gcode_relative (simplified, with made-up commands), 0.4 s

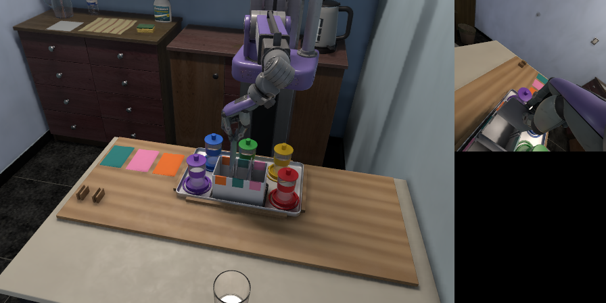R 653 37 1061, 11 2 -99, 13 -99 0, 0, tips 15 38 121, 23 53 121, 6 52 122, -8 29 64, -17 31 56. Base. Camera 1499 256 1662, -77 -22 -60, -29 96 2

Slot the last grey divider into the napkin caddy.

G91 G1 X-0.8 Y0.2 Z-7.6 A0.0 B0.7 C0.0 S0.0
